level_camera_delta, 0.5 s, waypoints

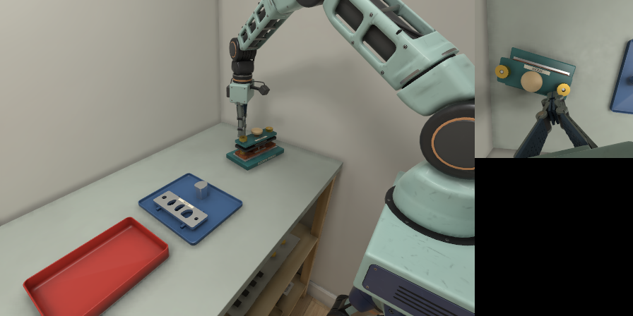R 21 404 851, 1 100 0, -29 0 -96, 0. Base. Camera 514, 1 52 86, 100 -1 0

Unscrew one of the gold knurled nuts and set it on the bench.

R483502485499522501501 B500500500
